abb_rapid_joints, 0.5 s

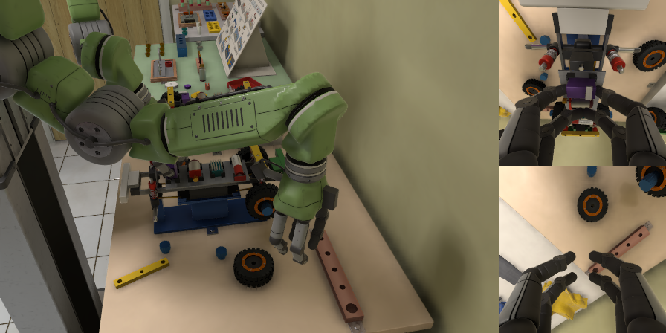R joints 21 -19 62 65 51 -137 -17, 442 -341 161, 0 -2 -100, 67 74 -1, 19, tips 19 -18 146, 18 17 146, -18 17 146, -18 -18 147. L joints -75 -41 55 95 22 -126 24, 249 -63 166, 39 -1 -92, 0 100 -1, 35, tips 18 23 146, 18 -28 147, -18 -3 141, -18 7 141. Torso joints 826. Base. Camera 281 -809 670, 14 80 -58, 99 -17 0
T_ROB_R: MoveAbsJ [21.1,-19.5,62.2,64.8,50.7,-136.8,-17.4], vmax, fine, tool0;
T_ROB_R: g_MoveTo 19.2;
T_ROB_R: Set_thumb [18.7,-17.8,146.3];
T_ROB_R: Set_index [18.4,17.3,146.5];
T_ROB_R: Set_middle [-18.4,17.1,146.1];
T_ROB_R: Set_ring [-18.4,-17.6,146.7];
T_ROB_L: MoveAbsJ [-75.0,-41.1,55.5,94.7,22.1,-126.3,24.0], vmax, fine, tool0;
T_ROB_L: g_MoveTo 34.9;
T_ROB_L: Set_thumb [17.7,22.8,146.5];
T_ROB_L: Set_index [18.4,-28.1,146.7];
T_ROB_L: Set_middle [-18.4,-3.4,140.6];
T_ROB_L: Set_ring [-18.4,6.6,141.2];
Set_torso [826.4];
Set_base [0.0,0.0,0.0];

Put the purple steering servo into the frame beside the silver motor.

T_ROB_R: g_MoveTo 19.8;
T_ROB_R: Set_thumb [18.7,-18.0,146.3];
T_ROB_R: Set_index [18.4,17.9,146.4];
T_ROB_R: Set_middle [-18.4,16.7,146.1];
T_ROB_R: Set_ring [-18.4,-17.7,146.7];
T_ROB_L: MoveAbsJ [-70.3,-40.2,56.7,92.9,27.9,-127.3,21.0], vmax, fine, tool0;
T_ROB_L: g_MoveTo 20.2;
T_ROB_L: Set_thumb [18.1,-6.5,133.2];
T_ROB_L: Set_index [18.4,16.0,125.7];
T_ROB_L: Set_middle [-18.4,17.2,128.2];
T_ROB_L: Set_ring [-18.4,-14.8,128.8];
Set_base [0.0,0.1,0.0];
